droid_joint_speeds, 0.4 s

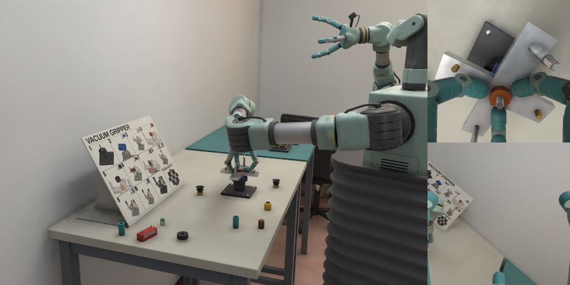R joints 89 59 -19 130 -124 90 -84, 424 -218 561, 82 57 -7, 58 -81 12, 142, tips 0 -82 147, 71 41 147, -71 41 147. L joints 81 17 -77 79 -143 122 97, 563 68 80, 0 0 -100, 19 98 0, 28, tips 0 24 132, 18 -10 131, -19 -11 132. Torso joints 362. Base. Camera -241 1242 538, 60 -76 -24, -78 -62 1

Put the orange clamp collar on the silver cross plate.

[0.00, 0.00, 0.00, 0.00, 0.00, 0.00, 0.00, 0.00, 0.000, 0.000, 0.000, 0.000, 0.000, 0.000, 0.000, 0.000, 0.000, 0.06, 0.00, 0.00, 0.00, 0.03, 0.05, -0.02, 0.78, 0.000, -0.004, 0.000, 0.000, 0.000, 0.000, 0.000, 0.000, 0.000, 0.000, 0.000, 0.000, 0.000]
